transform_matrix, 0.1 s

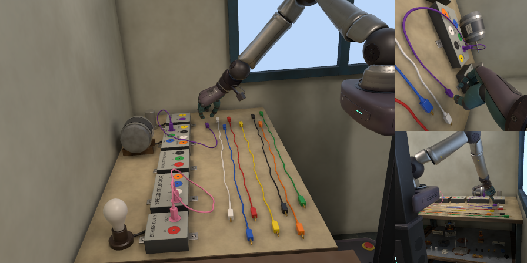R 555 -371 57, 12 -44 -89, 97 25 0, 11, tips 15 28 124, 15 65 126, 6 43 74, -10 40 66, -22 39 59. Base. Camera 600 985 580, 0 -92 -40, -100 3 -8
matrix: -0.225 0.967 0.116 0.555 0.860 0.253 -0.443 -0.371 -0.458 0.000 -0.889 0.057; gripper: 0.011; thumb: 0.015 0.028 0.124; index: 0.015 0.065 0.126; middle: 0.006 0.043 0.074; ring: -0.010 0.040 0.066; little: -0.022 0.039 0.059
base: 0.000 0.000 0.000

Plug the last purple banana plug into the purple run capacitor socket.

matrix: -0.188 0.975 0.119 0.557 0.813 0.223 -0.538 -0.379 -0.551 -0.004 -0.835 0.043; ring: -0.010 0.040 0.065; little: -0.021 0.039 0.059
